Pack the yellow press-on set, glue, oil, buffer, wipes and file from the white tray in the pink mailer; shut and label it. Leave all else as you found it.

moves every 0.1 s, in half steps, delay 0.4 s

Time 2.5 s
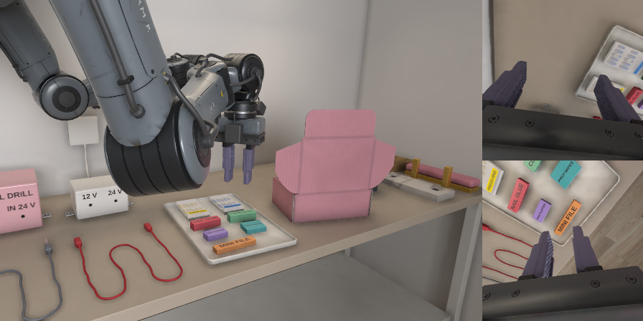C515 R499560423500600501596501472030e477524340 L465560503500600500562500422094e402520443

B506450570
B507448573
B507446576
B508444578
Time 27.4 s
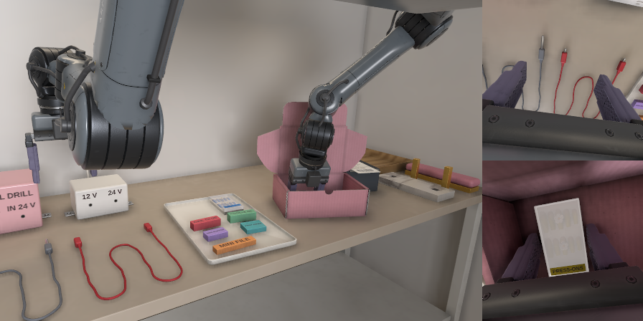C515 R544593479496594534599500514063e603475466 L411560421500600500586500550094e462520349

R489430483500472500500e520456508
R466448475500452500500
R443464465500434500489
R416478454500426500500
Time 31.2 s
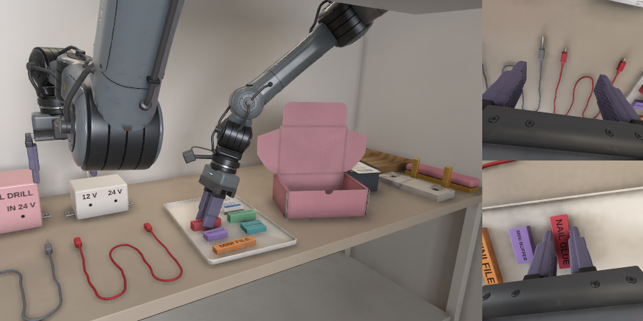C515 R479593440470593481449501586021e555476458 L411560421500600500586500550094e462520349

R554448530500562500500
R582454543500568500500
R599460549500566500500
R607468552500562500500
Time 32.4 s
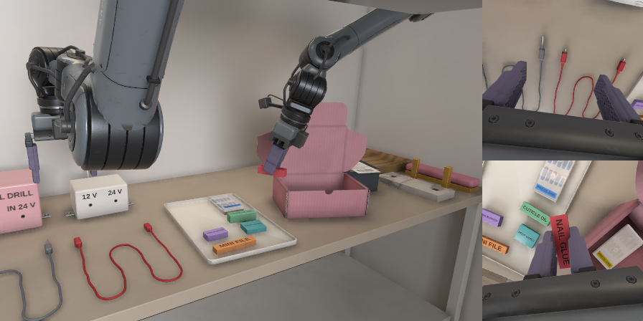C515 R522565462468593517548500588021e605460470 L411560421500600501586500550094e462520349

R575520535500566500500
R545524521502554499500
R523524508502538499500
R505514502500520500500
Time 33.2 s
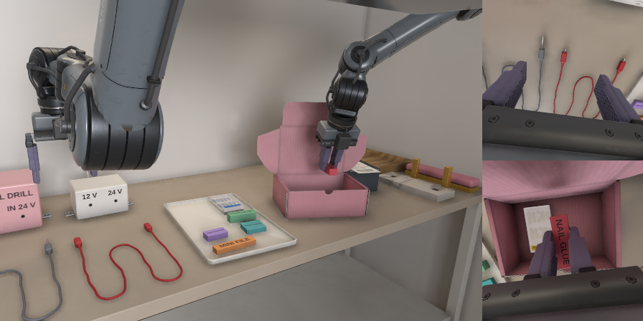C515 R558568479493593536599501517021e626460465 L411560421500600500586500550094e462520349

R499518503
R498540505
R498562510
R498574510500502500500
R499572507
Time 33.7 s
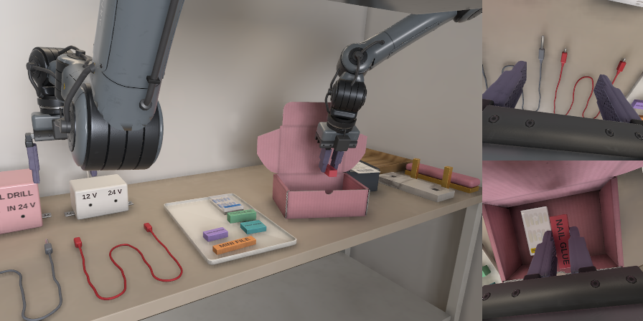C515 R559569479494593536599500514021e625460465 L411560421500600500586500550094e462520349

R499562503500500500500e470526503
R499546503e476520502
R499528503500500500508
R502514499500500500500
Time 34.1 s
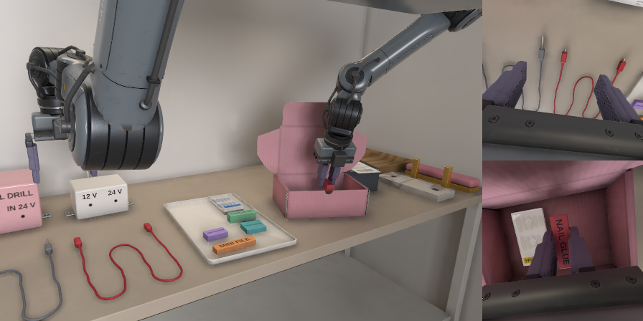C515 R558581481495593535599500514021e621467465 L411560421500600500586500550094e462520349

hold
R498500501
hold
hold
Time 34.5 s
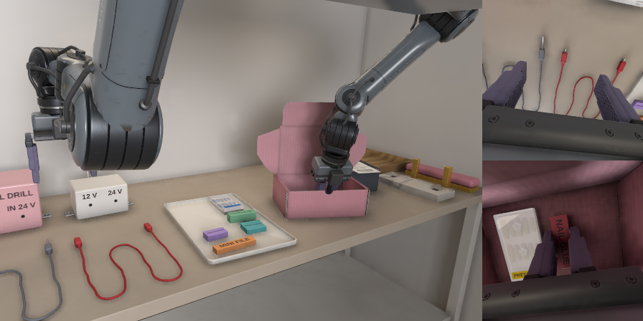C515 R558592481495593535599500513021e616472465 L411560421500600500586500550094e462520349

hold
hold
R500482500
R501462497
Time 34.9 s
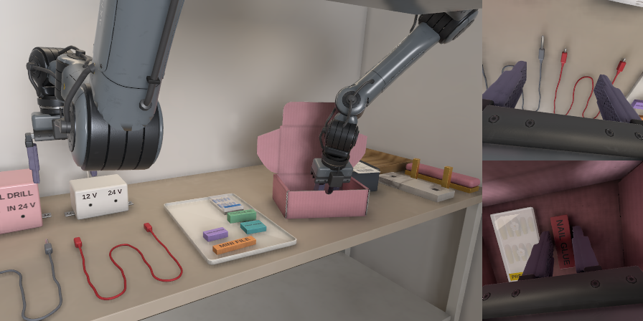C515 R558593481495593535599500514029e615472465 L411560421500600500586500550094e462520349

R502438495
R502420487500498500500
R500416487500492500500
R495426482499482498503
R478444480499462498500e518466500
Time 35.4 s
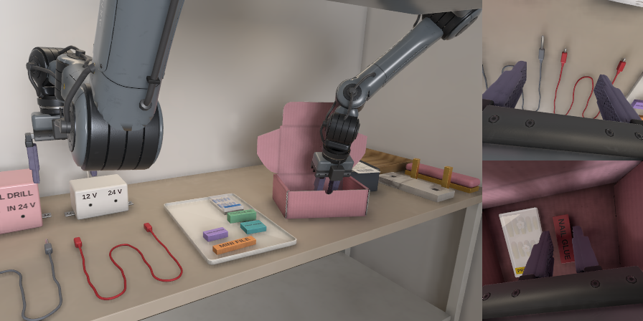C515 R558587481495593535599500514029e617470465 L411560421500600500586500550094e462520349

R457462475500444500504e510472502
R431474469500432500500
R411484461497426499500
R396494458497426499500
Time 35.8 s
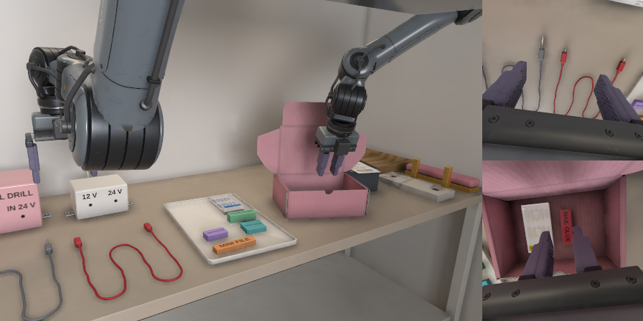C515 R557569477491593535597500525029e625462464 L411560421500600500586500550094e462520349

R391502456500428500504e423502525
R391508454500430500500
R392514455500432500500
R397522455498430501500
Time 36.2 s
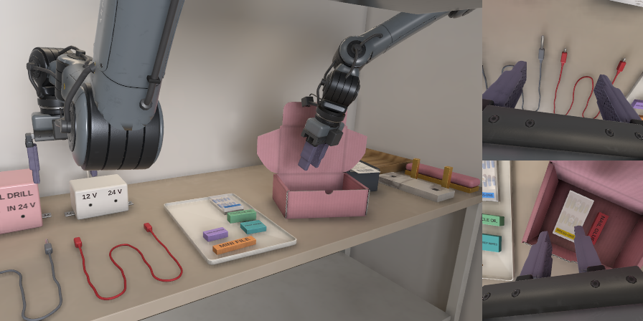C515 R541564469476594525571500570033e622458466 L411560421500600500586500550094e462520349

R403530459498426501500
R423536466500428500500e406512498
R445540473500434500500e418508494
R469534485500448500500e444508493
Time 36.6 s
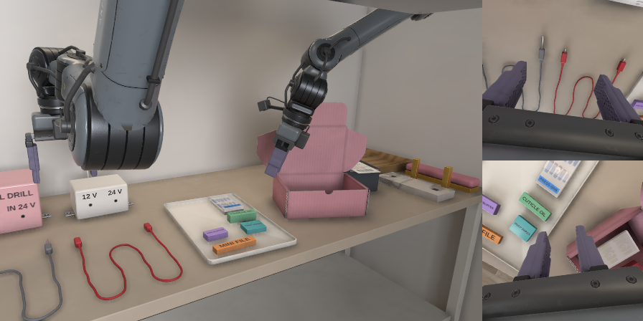C515 R517567459467594509524500597037e603459471 L411560421500600500586500550094e462520349

R487526493500464500500
R498514496500482500500
hold
hold
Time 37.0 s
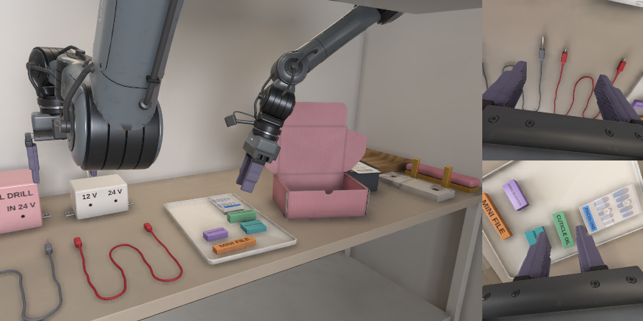C515 R501575452467594490472500596037e583462470 L411560421500600500586500550094e462520349

R500516500
R500534500
R501550497
R502556499
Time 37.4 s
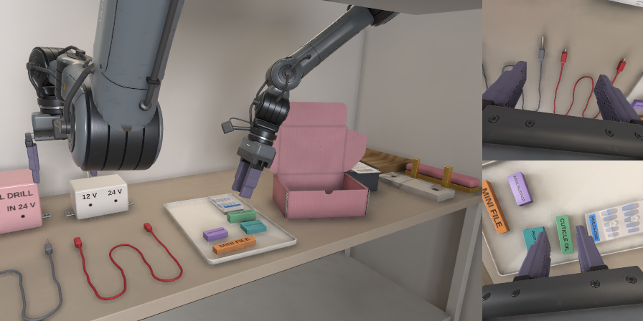C515 R500578451469594486461500592037e579463470 L411560421500600500586500550094e462520349

R499550498
R500536500500500500482
R501518502
hold
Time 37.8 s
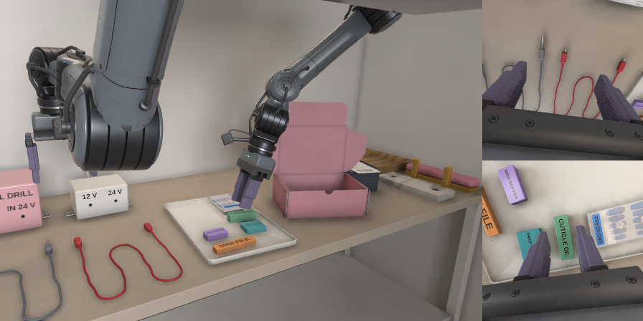C515 R500586451469594486461500592037e577468468 L411560421500600500586500550094e462520349

R500500500
hold
hold
hold
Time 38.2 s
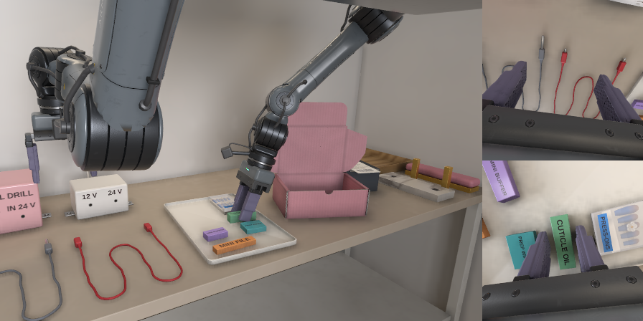C515 R500593451469594486461500592037e575473466 L411560421500600500586500550094e462520349

R500500500500500500497
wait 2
R500480500
R500458500
R503442505502512499500
R510436506500526500500
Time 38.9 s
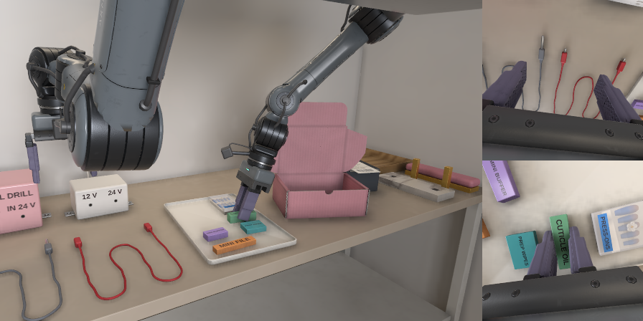C515 R500593451469594486461500592021e575473466 L411560421500600500586500550094e462520349

R531438515500546500500
R557448526500562500500
R582456535500570500500
R601462541500572500500e606478498
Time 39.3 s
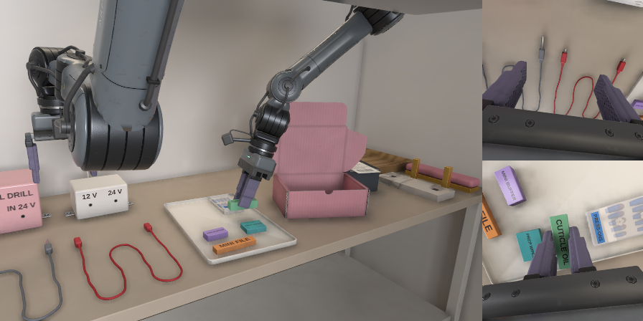C515 R501583451468594489467500594021e578468468 L411560421500600500586500550094e462520349

R610466545500568500500e606474491
R613472546500564500500e609478483
R613478546500562500500e602482475
R615480545500564500500e594484468
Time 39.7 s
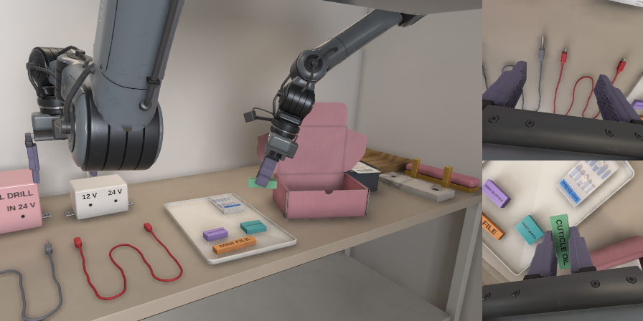C515 R515571458466594505514500599021e596463471 L411560421500600500586500550094e462520349

R615486545500568500500e584484467
R612494545500570500500e571488467
R595504538500570500500e542494477
R573516527500566500500
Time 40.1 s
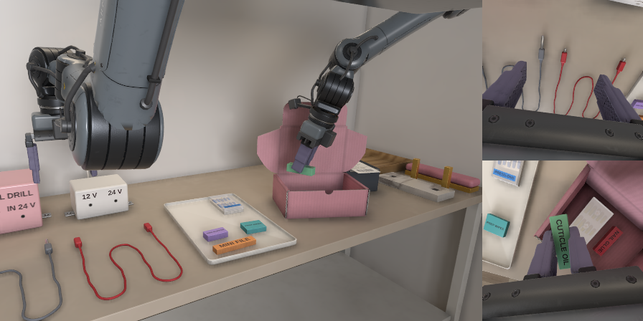C515 R541565469473594521560500580021e620458467 L411560421500600500586500550094e462520349

R542522516502554499500
R522522507502538499500
R506514503500520500500
hold
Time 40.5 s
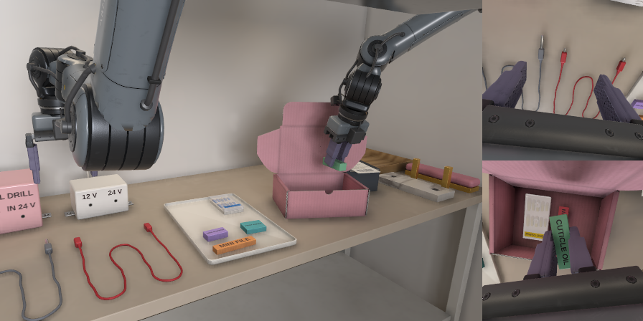C515 R563565478487594532593500537021e635455460 L411560421500600500586500550094e462520349

hold
hold
hold
hold
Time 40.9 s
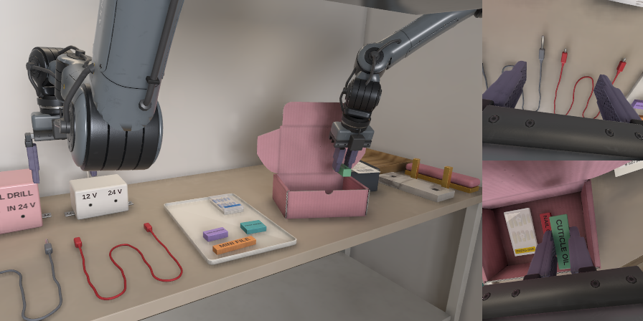C515 R568568479495594535599500514021e634458461 L411560421500600500586500550094e462520349

R499520503
R499542507499500498500
R500562509
R499574512
R499574507
R499564503e469530505
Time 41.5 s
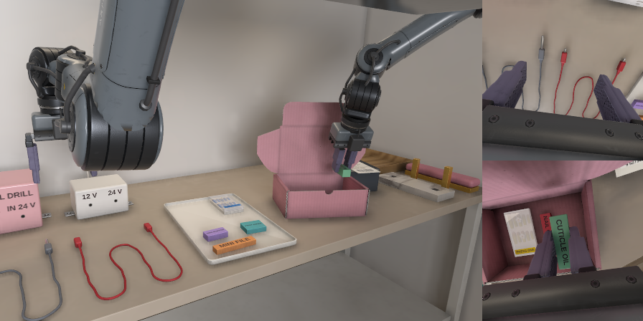C515 R568570480495594535599500514021e633459461 L411560421500600500586500550094e462520349

R501546502
R499528503498500501508
R500514500
hold
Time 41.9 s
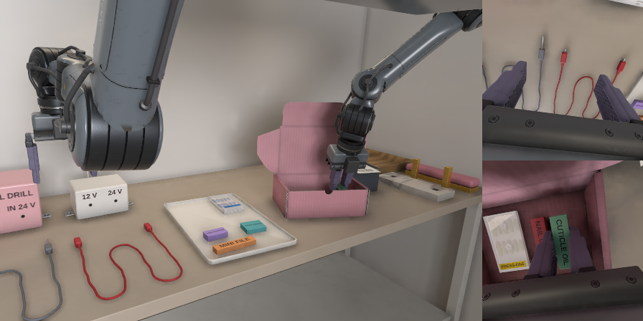C515 R568585482496594534599499514021e626466463 L411560421500600500586500550094e462520349

R500500500
hold
hold
hold
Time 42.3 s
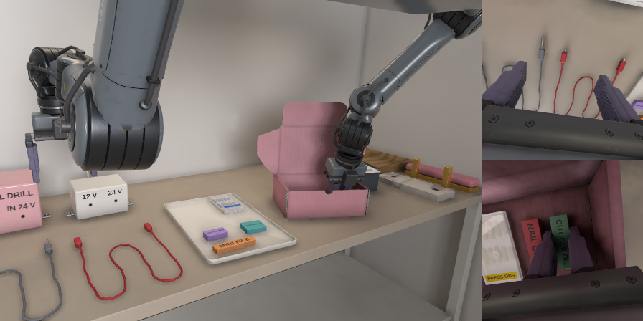C515 R568593482496594533599500514021e623470463 L411560421500600500586500550094e462520349

hold
R502482499
R502460499503500501500
R502436495
R502418487
R499416485500492500500
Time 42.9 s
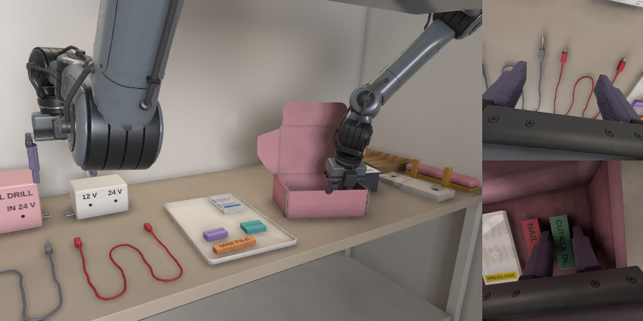C515 R568592482496594533599500514029e623470463 L411560421500600500586500550094e462520349

R492428481500480500503
R473448476502462499500e520474494
R453464466502446499505e505480502
R425476454503438501500e483492511
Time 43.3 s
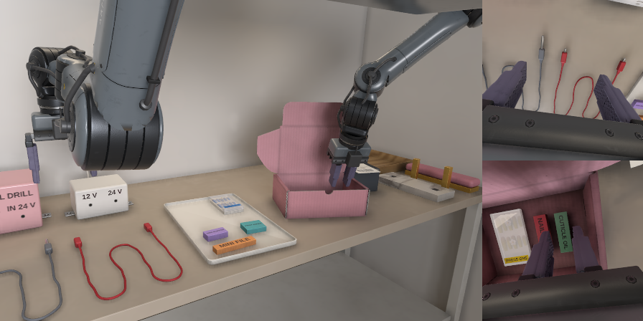C515 R568577480495594535599500515029e630463462 L411560421500600500586500550094e462520349

R406484443501436502507
R396490437501440502500
R395494438501446502500
R396500437501448502500e416512529
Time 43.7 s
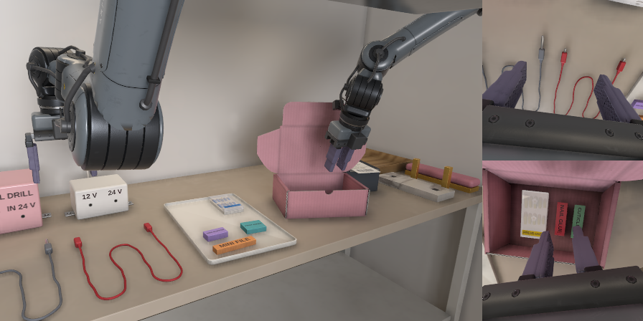C515 R560566474484593532589499546032e635457461 L411560421500600500586500550094e462520349

R397504439501450502504e409512526
R397506439501452502500e408518519
R397510439499452503500e406516514
R397512439499450503500e402516507
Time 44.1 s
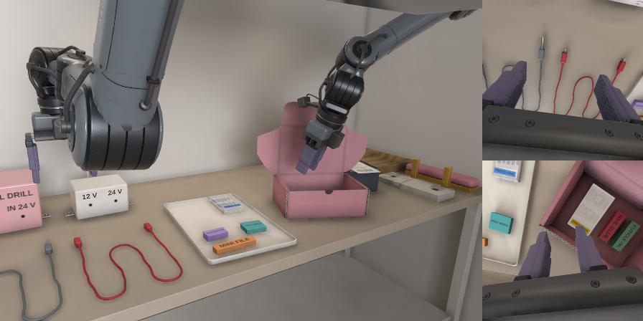C515 R537564460470593523560499580036e622459466 L411560421500600500586500550094e462520349

R397514439502448504500e401516501
R401520437499444503500e401516494
R406526439499440503500e402514486
R418530448499438503500
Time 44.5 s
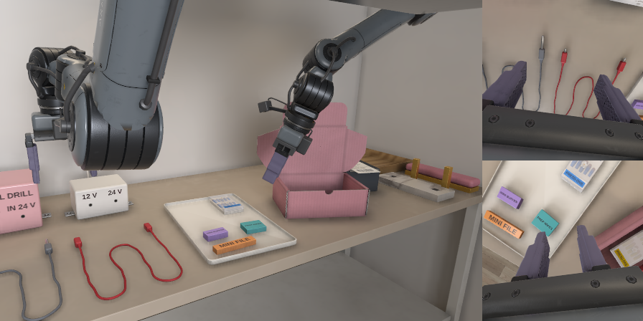C515 R515566446463592510525500597040e601462470 L411560421500600500586500550094e462520349

R437536459499438503500
R464532474499450503500
R484524488499466503500
R496514497498482501500
